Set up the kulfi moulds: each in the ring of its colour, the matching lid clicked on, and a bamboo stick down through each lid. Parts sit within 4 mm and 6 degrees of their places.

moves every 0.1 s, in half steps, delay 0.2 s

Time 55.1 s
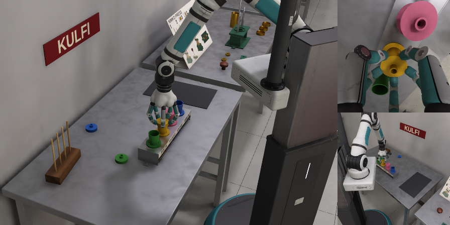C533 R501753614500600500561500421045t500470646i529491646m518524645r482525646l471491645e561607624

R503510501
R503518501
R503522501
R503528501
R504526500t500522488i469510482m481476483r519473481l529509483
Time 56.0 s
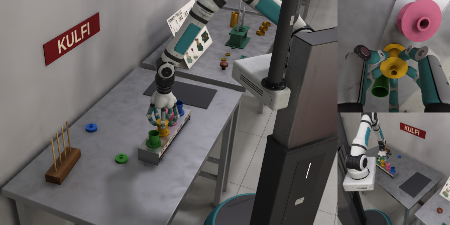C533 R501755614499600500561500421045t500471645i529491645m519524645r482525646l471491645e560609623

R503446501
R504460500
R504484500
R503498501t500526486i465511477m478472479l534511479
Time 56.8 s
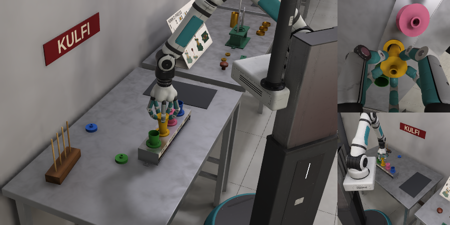C533 R501747614500600500561500421045t500471645i529492645m519524645r482525646l471491645e564604624

R503528501498500505500i465510478m479472480
R503532501t500520490i472508485m483478486r518476484l526509486
R503524501t500507497i490503496m494492496r507491496l510503496
R500514500t500499500i500501500m499500500r500500501l500500501
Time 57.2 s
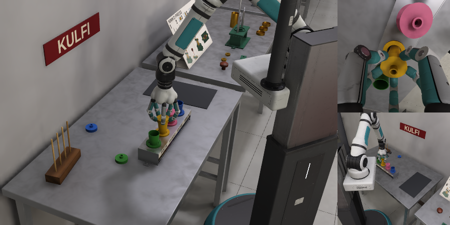C533 R501751614498600499561501421045t500470645i529492645m519524645r482525646l471491645e562606624

R500504500i500500499m500500499r499500500l500499500
Ri500500499m500500499l500500499
Rt500500499r500500499l500500499
Rt500498499i502499500m501502500r499502499l498499499
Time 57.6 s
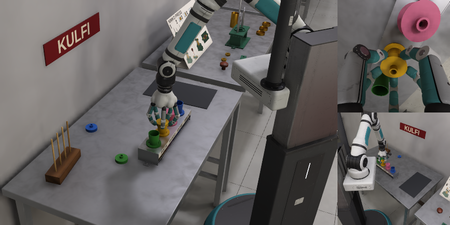C533 R501754614497600499561501421050t500468646i531491646m520526645r480527647l469490646e561607624

Rt500497499i503499500m502502500
R502478499t500497500r499502500l498499500
R501450497t500498501i502499501m501501501
R480438485500502500500t500498501i502499501m500501501l498500501
R455444467501504497500m500502501r499501500
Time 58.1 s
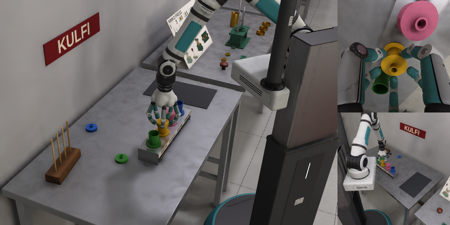C533 R501749614497600499561501421056t500465645i534490646m522528645r479529646l467489645e563605624

R431470452501506497500i501499500l498499501
R420498443t500499501
R420520441500504500500
R422530443500506500500
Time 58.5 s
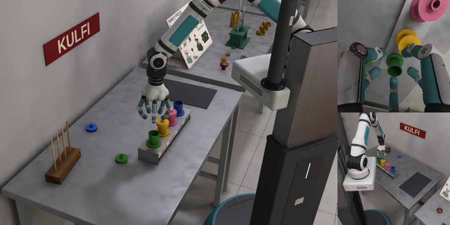C533 R488743605499600500558500419058t500463646i535489646m522530646r478530646l465489646e560609620

R426540447500506500500
R429550448500504500500
R434562455498504501500
R440570459498506501500
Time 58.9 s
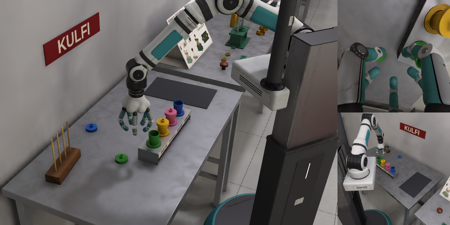C533 R473750594500600500556500417058t500463647i535489646m522530646r478530646l465488646e553621615

R458572470
R477568482500504500500
R490546491
hold
